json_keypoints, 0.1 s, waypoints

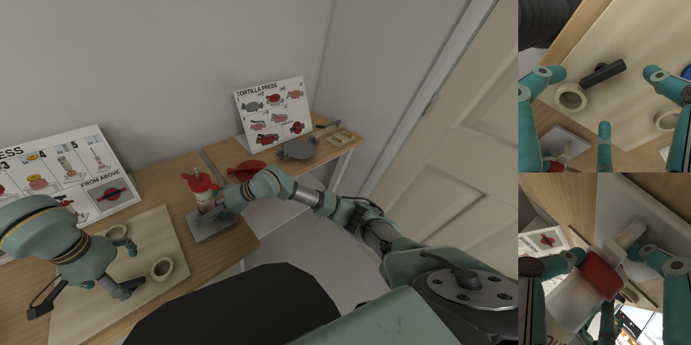R 502 -11 53, 32 72 -62, -92 8 -38, 61, tips 0 -33 146, 31 18 147, -37 27 148. L 366 243 79, 0 0 -100, 4 100 0, 96, tips 0 56 146, 48 -28 146, -48 -28 146. Base. Camera 103 -28 575, 68 -25 -69, -35 -94 0
{"right": {"points": [463.7, -97.1, 126.6, 539.0, -13.7, 68.2, 464.6, -7.4, 37.3], "thumb": [0.0, -33.2, 145.7], "index": [31.3, 17.8, 146.8], "middle": [-36.9, 27.4, 148.1]}, "left": {"points": [366.0, 243.2, 199.1, 368.4, 300.7, 78.9, 364.2, 184.8, 79.3], "thumb": [0.0, 56.3, 146.4], "index": [48.2, -28.2, 146.1], "middle": [-48.5, -28.0, 146.3]}, "base": [0.0, 0.0, 0.000]}

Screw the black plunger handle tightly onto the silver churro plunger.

{"right": {"points": [461.6, -96.1, 126.6, 531.5, -13.4, 65.3, 471.2, -7.9, 39.4], "thumb": [0.0, -17.5, 140.4], "index": [30.6, 18.4, 146.7], "middle": [-19.4, 11.4, 143.8]}, "left": {"points": [364.9, 242.0, 186.1, 366.7, 300.0, 65.9, 362.8, 183.3, 66.3], "thumb": [0.0, 56.8, 146.1], "index": [48.6, -28.1, 145.9], "middle": [-49.6, -29.0, 146.1]}, "base": [0.2, 0.0, 0.000]}
